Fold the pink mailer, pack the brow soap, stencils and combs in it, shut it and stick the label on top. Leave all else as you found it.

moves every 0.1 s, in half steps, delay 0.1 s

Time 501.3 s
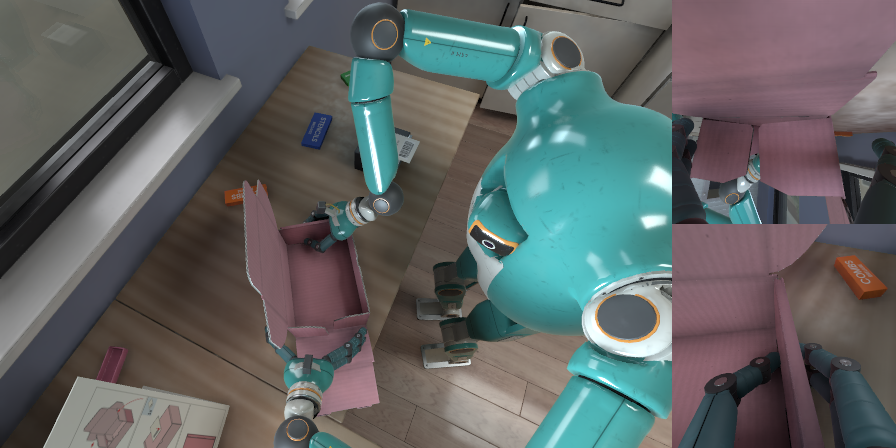C562 R475698348426567496494500600005t500489644i512511646m488511645e514598393 L483695292506554584400500508126t500597630i512405633m488403632e546646213

R499506502493500481500e502496534
R501500503493500481500 Le498490499
R501496503494498484500e504494535
R500496500495498491500t500507497i500497499
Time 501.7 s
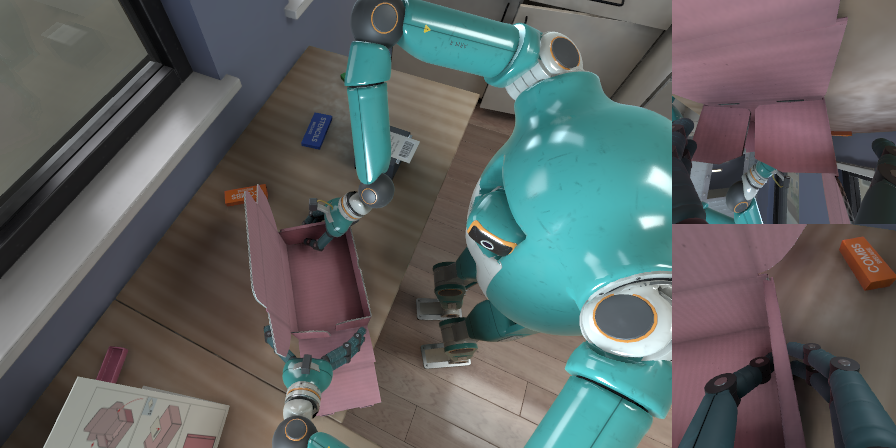C562 R475697348435575493494504600005t500489645i512510646m488513646e515595399 L483695292506554584400500508126t500597630i512405633m488403632e545644213

R500500500497500496500
hold
hold
hold
hold
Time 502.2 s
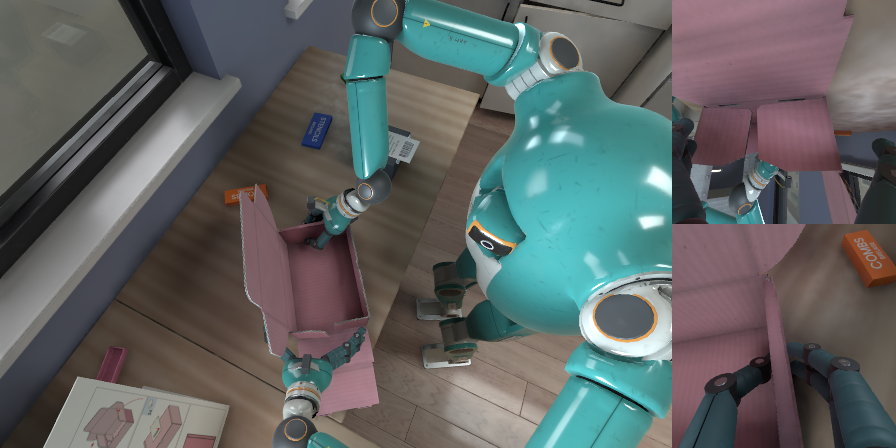C562 R475697348436576492494505600006t500489645i512510646m488513646e515595401 L483694292506554584400499508126t500597630i512405633m488403632e545644213

hold
Ri500498499m500492497
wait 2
R502504501498500504500
R502504501496500509500
R501504503493500510500
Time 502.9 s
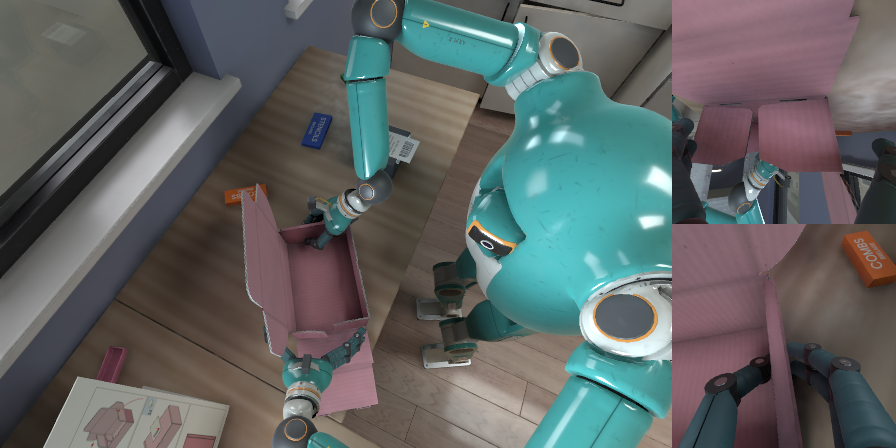C562 R475698348433574491494506600006t500489645i512510646m488513646e515597401 L483694292506554584400500508126t500597630i512405633m488403632e545644213

R499504502493500510500
R500504500492500512500
R500506500492498512500
hold
